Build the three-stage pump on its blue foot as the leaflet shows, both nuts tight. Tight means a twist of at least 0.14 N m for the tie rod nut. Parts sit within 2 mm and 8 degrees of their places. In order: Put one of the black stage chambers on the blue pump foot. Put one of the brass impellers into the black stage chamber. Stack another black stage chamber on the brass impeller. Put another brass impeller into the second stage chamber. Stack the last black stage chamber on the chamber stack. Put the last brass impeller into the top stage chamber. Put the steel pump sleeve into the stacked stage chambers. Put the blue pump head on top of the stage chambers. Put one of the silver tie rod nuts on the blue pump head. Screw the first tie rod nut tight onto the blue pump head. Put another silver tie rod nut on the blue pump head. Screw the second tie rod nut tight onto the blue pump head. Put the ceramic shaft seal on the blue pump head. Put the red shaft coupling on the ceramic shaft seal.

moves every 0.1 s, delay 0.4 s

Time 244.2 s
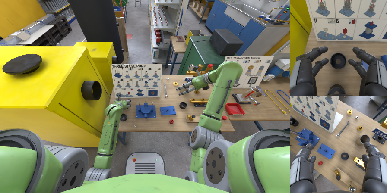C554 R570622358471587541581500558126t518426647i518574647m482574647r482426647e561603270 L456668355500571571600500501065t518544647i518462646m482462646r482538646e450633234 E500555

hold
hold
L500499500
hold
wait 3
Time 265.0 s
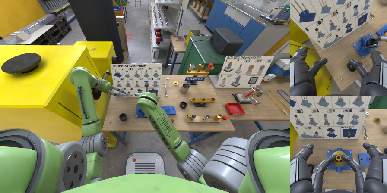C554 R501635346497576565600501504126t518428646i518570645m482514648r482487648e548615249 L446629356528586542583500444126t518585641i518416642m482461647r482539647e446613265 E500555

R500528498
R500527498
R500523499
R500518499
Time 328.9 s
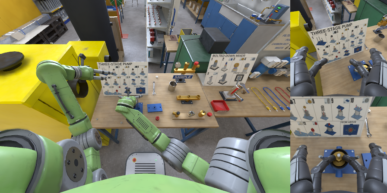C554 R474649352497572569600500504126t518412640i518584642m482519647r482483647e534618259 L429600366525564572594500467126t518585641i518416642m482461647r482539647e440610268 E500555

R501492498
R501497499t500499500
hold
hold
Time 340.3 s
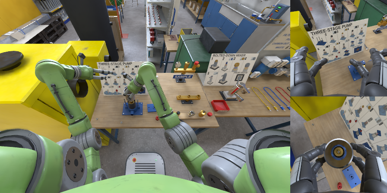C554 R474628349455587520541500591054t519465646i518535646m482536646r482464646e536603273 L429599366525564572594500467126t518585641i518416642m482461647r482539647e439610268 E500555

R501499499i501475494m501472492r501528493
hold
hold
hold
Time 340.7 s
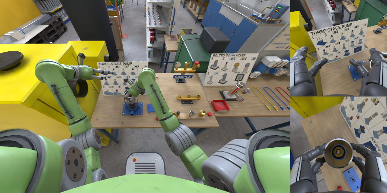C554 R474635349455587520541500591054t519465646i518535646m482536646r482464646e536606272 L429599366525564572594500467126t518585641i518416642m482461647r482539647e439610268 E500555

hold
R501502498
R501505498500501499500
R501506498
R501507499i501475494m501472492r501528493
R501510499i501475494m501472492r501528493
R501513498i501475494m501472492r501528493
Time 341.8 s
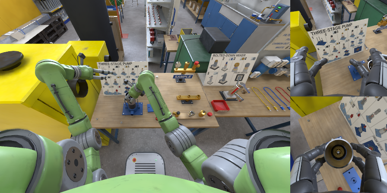C554 R474640349456587521541499591054t519465646i518535646m482536646r482465646e537608271 L429599366525564572594500467126t518585641i518416642m482461647r482539647e440610268 E500555

R501516498i501475494m501472492r501528493
R501510498i501475494m501472492r501528493
R501506499i501475494m501472492r501528493
R501505499i501475494m501472492r501528493
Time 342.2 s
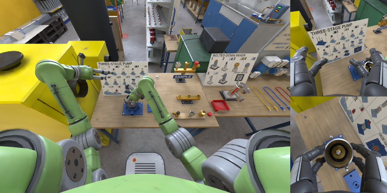C554 R474649349456587520541500591054t519465646i518535646m482536646r482465646e537611270 L429599366525564572594500467126t518585641i518416642m482461647r482539647e439610268 E500555

R501504499i501475494m501472492r501528493
R501503499i501475494m501472492r501528493
R501502499i501475494m501472492r501528493
Ri501475494m501472492r501528493e500509500
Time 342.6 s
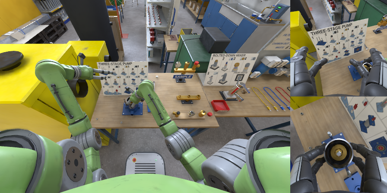C554 R474655349456587521541500591054t519465646i518535646m482536646r482464646e538614269 L429599366525564572594500467126t518585641i518416642m482461647r482539647e439610268 E500555

R501499498i502475494m501472492r501528493e500509501 Le500499501
Ri502475494m501472492r502528493
Ri502475494m502472492r502528493
Rt499512498i501481496m501478495r501521495
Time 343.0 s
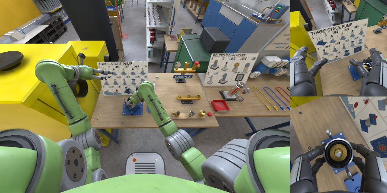C554 R474657349456587521541499591054t519465646i518535646m482536646r482464646e538614269 L429599366525564572594500467126t518585641i518416642m482461647r482539647e439610268 E500555

Rt500504499i500493499m500492499r500507499
Rt500499500i500501500m500501500r500499500
Rt500499500m500501500r500499500
Rt500499500i500502500m500502500r500499500
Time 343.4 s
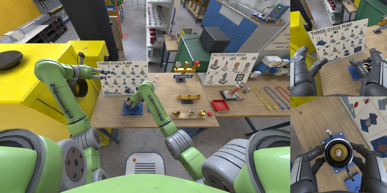C554 R474656349456587521541499591054t519465646i518535646m482536646r482464646e538616269 L429599366525564572594500467126t518585641i518416642m482461647r482539647e439609268 E500555

Rt500498500i500502500m500502500r500498500
Rt500494500i500506500m500505500r500495500
Rt500492500i500508500m500507500r500492500
Ri500506500m500505500r500494500
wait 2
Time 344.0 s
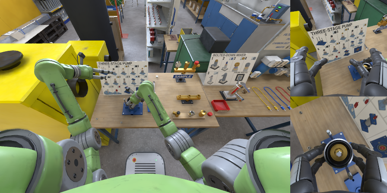C554 R474656349456587521541499591059t519463646i518538646m482539646r482462646e538616269 L429599366525564572594500467126t518585641i518416642m482461647r482539647e439609268 E500555

hold
R501486499t500495500i500505500m500505500r500495500e500491501 Le501497498
R501471499t500490500i500510500m500510500r500490500
R500459499m500510500
R503457499500499500500r500494500
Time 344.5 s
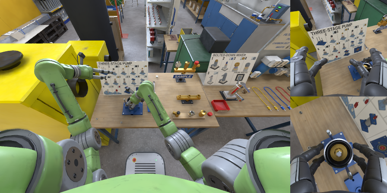C554 R474656349456587521541499591074t519455646i518544646m482544646r482455646e538616269 L429599366525564572594500467126t518585641i518416642m482461647r482539647e439609268 E500555

R516471500499495495500i500503500
R531495501498490490500
R539515502497488488500
R543525502497487486500
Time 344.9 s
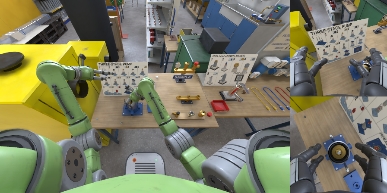C554 R474648349456587521542499591090t519447646i518552646m482552647r482447646e537612270 L429601366525564572594500467126t518585641i518416642m482461647r482539647e440610268 E500555

R544529501497487486500
R543530501498487486500
R542531501498487485500
R542530501497487485500
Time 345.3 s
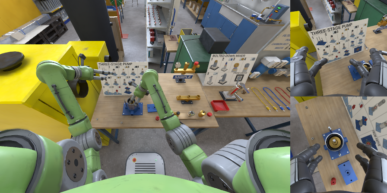C554 R485643350464592514530497595094t519445646i518555646m482555647r482445646e538608273 L429600366525564572594500467126t518585641i518416642m482461647r482539647e440610268 E500555

R540528501497488487500
R536526501498489488500
R525523500499492491500
R514519499500496495500
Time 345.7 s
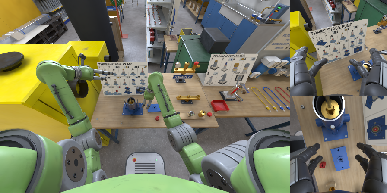C554 R504657350482598505510496599094t519445646i518555646m482555647r482445646e540610275 L429600366525564572594500467126t518585641i518416642m482461647r482539647e440610268 E500555

R506511499e500509500 Le500499501
hold
hold
hold
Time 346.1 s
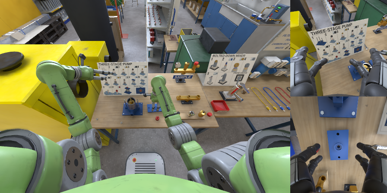C554 R518667351497600500494500600094t519445646i518555646m482555647r482445646e541613277 L429600366525564572594500467126t518585641i518416642m482461647r482539647e440610267 E500555

hold
R499508499500499500500
R499517498
R499519498
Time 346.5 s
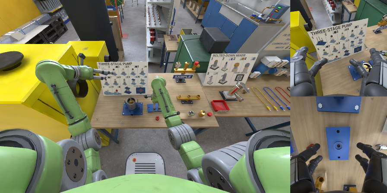C554 R521671351500600500492500600094t519445646i518555646m482555647r482445646e541615277 L429600366525564572594500467126t518585641i518416642m482461647r482539647e440609267 E500555

R500517499
R500515499
R501513499
R500508499
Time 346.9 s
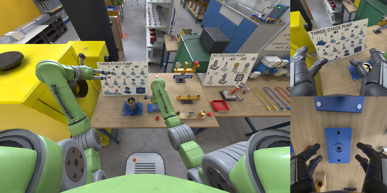C554 R520675351500600500491500600094t519445646i518555646m482555647r482445646e541617277 L429600366525564572594500467126t518585641i518416642m482461647r482539647e440609267 E500555

hold
hold
hold
R501499499t500508500i500494500m500494500r500507500
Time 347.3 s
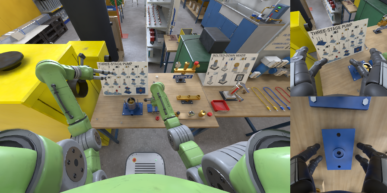C554 R520682351500600500491500600094t519445646i518555646m482555647r482445646e541619276 L429600366525564572594500467126t518585641i518416642m482461647r482539647e440609267 E500555

Rt500514500i500488500m500489500r500512500
Ri500487500m500488500r500513500
Rt500500501i500496500m500496500r500504500
Rt500506500i500486499m500486499r500514499
Rt500518498i500471496m500472496r500528496
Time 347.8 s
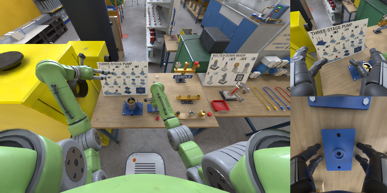C554 R520682351500600500491500600088t519449646i518552646m482552646r482448646e541619276 L429600366525564572594500467126t518585641i518416642m482461647r482539647e440609267 E500555

Rt500526495i500461491m500462491r500539491
Rt500522496i500465493m500465493r500536492
Rt500518498i500471495m500472495r500530495
Rt500513499i500477497m500477497r500524497
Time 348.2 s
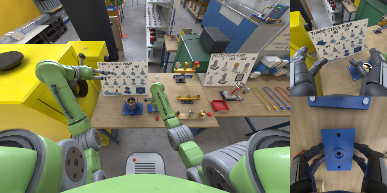C554 R520682351500600500491500600074t519455647i518545646m482545646r482456646e541619276 L429600366525564572594500467126t518585641i518416642m482461647r482539647e440609267 E500555

Rt500510499i500481498m500481498r500520498
Rt500508499i500483498m500484498r500517498
Ri500485499m500485499r500516499
R501492499t500507500m500486499
R501480498
R500463500t500509499m500485498r500518498
R499448500t500511499i500482498m500482498r500521497
R500442499t500513499i500480498m500480498r500523497
R500441500t500512499r500522497
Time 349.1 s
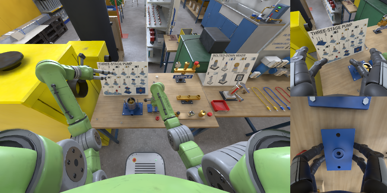C554 R520682351500600500491500600071t519456646i518543647m482543647r482456647e541619276 L429600366525564572594500467126t518585641i518416642m482461647r482539647e440609267 E500555

R499442500i500481498m500481498
R495442500499501500500t500511499r500521497e496471509
R486448499e492476513
R473455500500501500500
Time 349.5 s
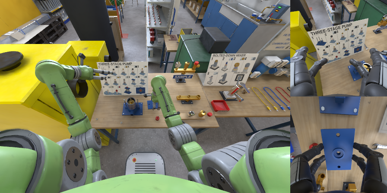C554 R520664350500600500491500600071t519456647i518543647m482543647r482456647e541612276 L429600365525564572594500467126t518585641i518416642m482461647r482539647e440609267 E500555

R461467499500502500500i500482497m500482497r500520497
R452479498500502500500
R448489497501502500500
R447494497501502500500
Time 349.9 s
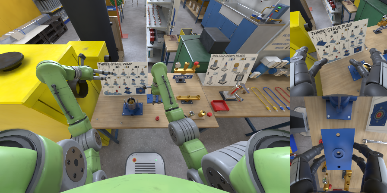C554 R518645350500600500492500600071t519456647i518543647m482543647r482456647e539601279 L429600366525564572594500467126t518585641i518416642m482461647r482539647e440609267 E500555

R449496497
R453496497501501501500
R461498498501501501500t500510499i500483498m500483498
R473500498501501501500
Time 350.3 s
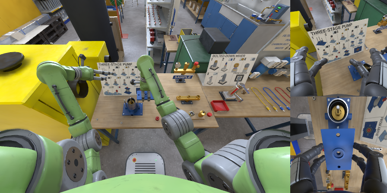C554 R498634350501600500495500600071t519456647i518543647m482543647r482456647e531594283 L429601366525564572594500467126t518585641i518416642m482461647r482539647e440609267 E500555

R485501498
hold
hold
hold
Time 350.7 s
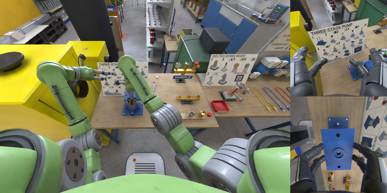C554 R479635349501600500497500600071t519456647i518543647m482543647r482456647e520590287 L429601365525564572594500467126t518585641i518416642m482461647r482539647e440609266 E500555

hold
hold
hold
hold
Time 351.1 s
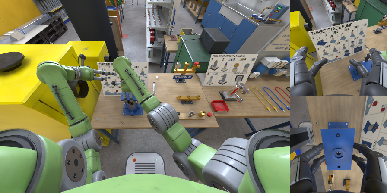C554 R473636349501600500498500600071t519456647i518543647m482543647r482456647e518590288 L429601365525564572594500467126t518585641i518416642m482461647r482539647e441609266 E500555

hold
hold
hold
hold
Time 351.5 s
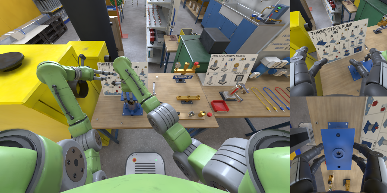C554 R473636349500600500498500600071t519456647i518543647m482543647r482456647e518590288 L429601365525564572594500467126t518585641i518416642m482461647r482539647e440609267 E500555

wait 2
R501500498500501500500
R500504497
R500506497
R501504498501500500500
R502503499
R502504499
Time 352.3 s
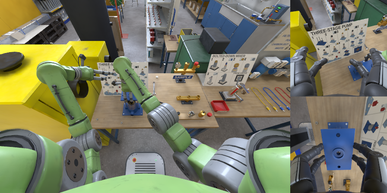C554 R473636349500600500498500600071t519456647i518543647m482543647r482456647e518590288 L429601365525564572594500467126t518585641i518416642m482461647r482539647e440609267 E500555

R501506498
R501507498
R501503498
R501499499
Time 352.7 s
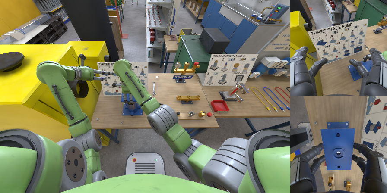C554 R473639349501600501498499600071t519456647i518543647m482543647r482456647e518593287 L429601365525564572594500467126t518585641i518416642m482461647r482539647e440609267 E500555

hold
hold
hold
hold
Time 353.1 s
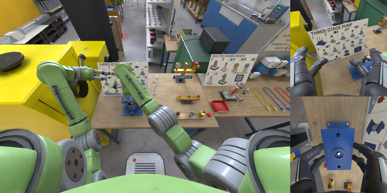C554 R473644349501600501498499600071t519456647i518543647m482543647r482456647e519595287 L429601365525564572594500467126t518585641i518416642m482461647r482539647e440609267 E500555

hold
R501499498
R501501498
R501503498
R501503499
R502505499
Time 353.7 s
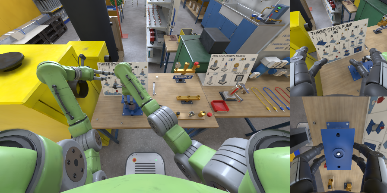C554 R473644349501600501498499600071t519456647i518543647m482543647r482456647e519595287 L429601365525564572594500467126t518585641i518416642m482461647r482539647e440609267 E500555

R502506499500500500500
R501504498
hold
hold
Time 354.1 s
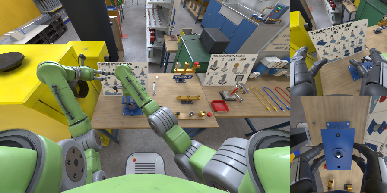C554 R473647349501600501498499600071t519456647i518543647m482543647r482456647e519596287 L429601366525564572594500467126t518585641i518416642m482461647r482539647e440609267 E500555

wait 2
R501498498500499500500e499502502
R501500498e499503502
R501501499e499504502 Le499500502
R501501499e500500501
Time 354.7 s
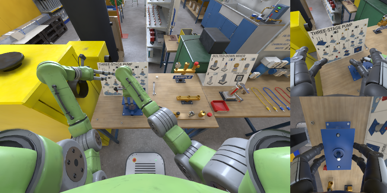C554 R473649349501600501498499600071t519456647i518543647m482543647r482456647e519598287 L429601365525564572594500467126t518585641i518416642m482461647r482539647e440609267 E500555

Re500499501
hold
hold
hold
